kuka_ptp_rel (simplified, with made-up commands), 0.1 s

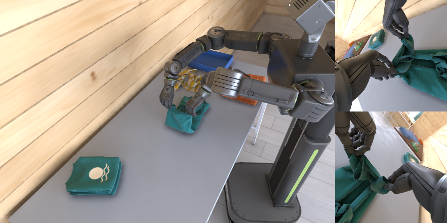R joints 87 31 -102 74 115 -46 -42, 597 -76 138, 0 0 -100, 30 95 0, 0, tips 14 32 105, 19 44 106, 6 41 106, -11 38 102, -24 40 92. L joints 107 -1 -124 101 71 -77 133, 479 -31 138, 0 0 -100, -90 -45 0, 0, tips 15 -43 104, 17 -54 105, 4 -36 105, -11 -40 102, -23 -42 92. Torso joints 744. Base. Camera 513 862 981, 7 -73 -68, -100 -6 -5

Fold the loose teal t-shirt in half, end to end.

SET_base({forward -10.8, left -24.8, turn_left -0.06})
